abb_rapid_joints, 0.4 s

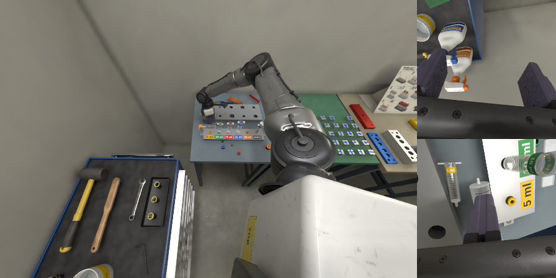R joints 70 76 -112 76 108 -71 -27, 333 -586 71, -36 21 -91, -29 90 32, 0. L joints 15 107 6 113 114 -103 25, 338 487 523, 0 0 -100, 0 100 0, 94. Torso joints 497. Base. Head -71 60. Camera 182 -64 770, 16 -48 -86, -95 -32 0
T_ROB_R: MoveAbsJ [69.6,75.5,-111.7,76.3,108.1,-70.9,-27.3], vmax, fine, tool0;
T_ROB_R: g_MoveTo 0.0;
T_ROB_L: MoveAbsJ [15.4,107.0,6.1,113.2,114.3,-102.9,24.6], vmax, fine, tool0;
T_ROB_L: g_MoveTo 94.0;
Set_torso [496.5];
Set_base [0.0,0.0,0.0];
Set_head [-71.1,59.6];

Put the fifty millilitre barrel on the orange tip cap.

T_ROB_R: MoveAbsJ [71.4,57.5,-117.2,58.4,105.9,-85.8,-25.1], vmax, fine, tool0;
T_ROB_R: g_MoveTo 40.0;
T_ROB_L: MoveAbsJ [15.7,106.8,5.9,113.4,114.3,-102.9,24.7], vmax, fine, tool0;
Set_head [-71.0,59.6];
